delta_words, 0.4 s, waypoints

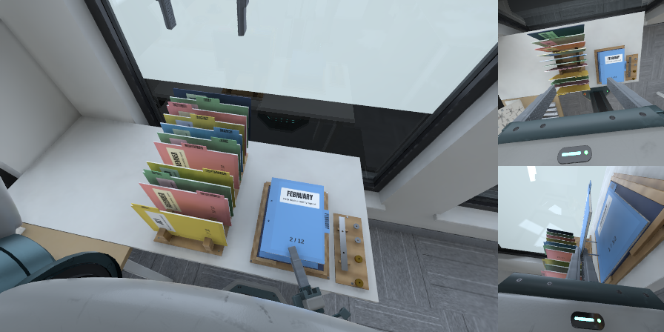R 144 731 173, -23 1 97, 0 100 -1, 4. L -81 162 439, 0 100 0, 98 0 -20, 128. Base. Head 12 54. Camera 818, 0 81 58, 100 0 0

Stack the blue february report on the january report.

R left 1 down 11 away 1 tipaway 1 close 4 L right 0 tipaway 0 B500500500
